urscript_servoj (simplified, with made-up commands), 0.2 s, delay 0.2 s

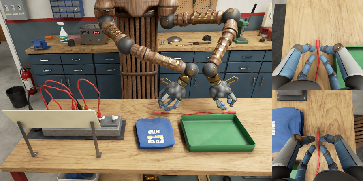R joints -19 85 -105 56 85 -104 -59, 646 174 73, 1 -52 -85, -70 60 -37, 31, tips 0 -26 179, 26 0 179, 1 25 179, -25 0 179. L joints 60 101 -123 104 70 -77 -86, 641 572 71, 0 52 -86, 71 61 36, 31, tips 0 26 179, 25 0 179, 1 -25 178, -24 0 178. Torso joints 358. Base. Camera 1666 50 787, -86 -4 -51, -3 100 -3
right: servoj([-0.3347, 1.4750, -1.8349, 0.9836, 1.4853, -1.8230, -1.0262])
right: rq_move(214)
right: set_thumb([0.000, -0.026, 0.179])
right: set_index([0.026, 0.000, 0.179])
right: set_middle([0.001, 0.025, 0.179])
right: set_ring([-0.025, 0.000, 0.179])
left: servoj([1.0528, 1.7684, -2.1404, 1.8153, 1.2134, -1.3517, -1.4950])
left: rq_move(215)
left: set_thumb([0.000, 0.026, 0.179])
left: set_index([0.025, 0.000, 0.179])
left: set_middle([0.001, -0.025, 0.178])
left: set_ring([-0.024, 0.000, 0.178])
set_torso([0.358])
set_base([0.000, 0.000, 0.0000])

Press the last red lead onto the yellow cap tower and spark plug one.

right: servoj([-0.3506, 1.4420, -1.8608, 0.9575, 1.4599, -1.8379, -1.0368])
right: set_middle([0.000, 0.025, 0.178])
right: set_ring([-0.024, 0.000, 0.179])
left: servoj([1.0352, 1.7391, -2.1924, 1.7739, 1.1449, -1.3598, -1.4793])
left: set_index([0.026, 0.000, 0.179])
